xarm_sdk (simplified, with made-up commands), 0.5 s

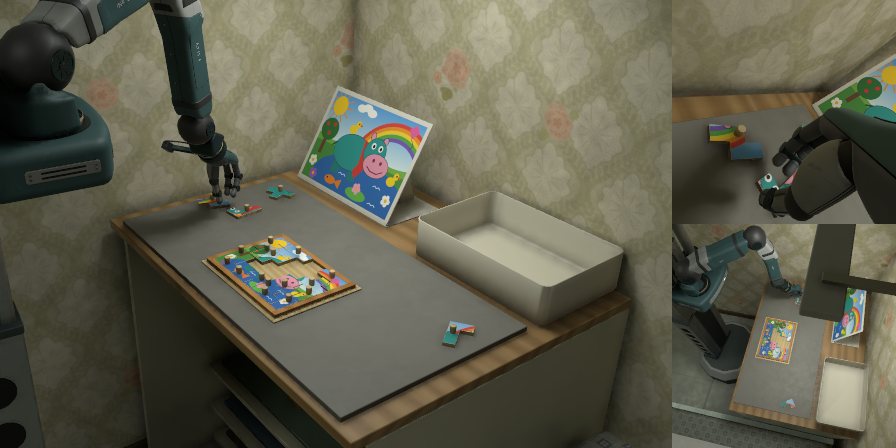R 484 308 65, 1 0 -100, 82 57 1, 27, tips 15 26 125, 21 68 126, 4 67 126. Camera -152 -1271 850, 46 77 -45, 86 -50 2
arm.set_servo_cartesian([483.6, 308.4, 65.4, 179.5, 0.2, 124.6])
arm.set_gripper_position(238)
arm.move_thumb(14.9, 25.8, 124.7)
arm.move_index(21.3, 67.9, 125.6)
arm.move_middle(4.1, 67.4, 125.7)

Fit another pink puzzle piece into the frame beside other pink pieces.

arm.set_servo_cartesian([480.2, 382.6, 54.6, 180.0, 0.2, 130.5])
arm.move_thumb(14.9, 25.3, 124.6)
arm.move_index(21.3, 68.0, 125.6)
